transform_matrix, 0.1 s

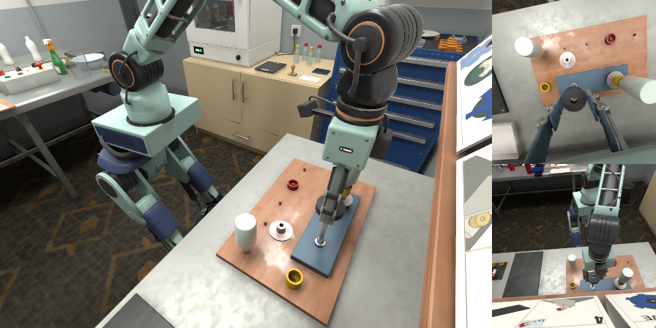R 613 -156 168, 0 0 -100, 7 100 0, 53. Camera 602 -504 517, -34 70 -63, 91 42 -2
matrix: -0.997 0.073 0.003 0.613 0.073 0.997 0.001 -0.156 -0.003 0.001 -1.000 0.168; gripper: 0.053

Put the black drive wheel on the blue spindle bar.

matrix: -0.997 0.075 0.004 0.612 0.075 0.997 0.000 -0.156 -0.004 0.000 -1.000 0.154; gripper: 0.047
